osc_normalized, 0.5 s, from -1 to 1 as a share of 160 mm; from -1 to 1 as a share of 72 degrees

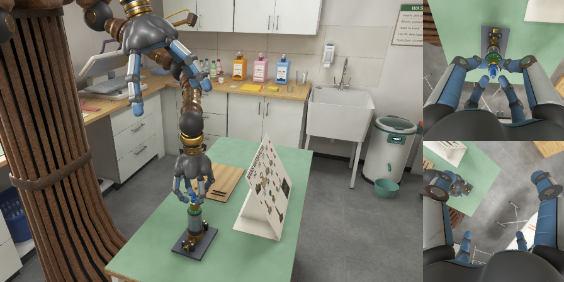R 713 -292 647, 34 -3 -94, -16 -99 -3, 195, tips 0 -110 179, 109 0 179, 0 109 179, -109 0 179. L 683 -110 217, 0 1 -100, 67 74 0, 40, tips 0 30 179, 30 0 179, -1 -29 179, -30 0 179. Base. Camera 1048 -891 847, -32 84 -43, 94 35 0

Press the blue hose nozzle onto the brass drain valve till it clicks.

[-0.001, 0.002, 0.001, 0.000, 0.000, 0.000, -1.00, 0.000, 0.000, 0.000, 0.000, 0.000, 0.000, 0.000, 0.000, 0.000, 0.000, 0.000, 0.000, -0.127, 0.075, 0.328, -0.090, -0.154, -0.003, 0.59, 0.000, 0.000, 0.000, 0.000, 0.000, 0.000, 0.000, 0.000, 0.000, 0.000, 0.000, 0.000, 0.000, 0.000, 0.000]
